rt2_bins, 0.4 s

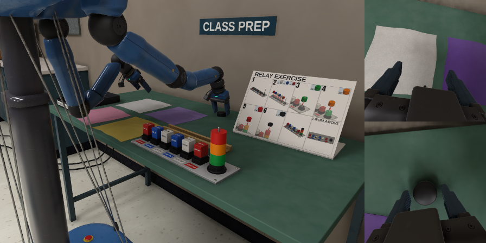R 781 -126 27, 34 4 -94, 12 -99 0, 66. L 547 260 128, 67 0 -74, -1 -100 0, 94. Base. Camera -362 -992 436, 66 68 -31, 72 -70 1

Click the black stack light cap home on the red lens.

0 129 128 122 128 128 128 84 128 128 128 128 128 128 0 128 128 128
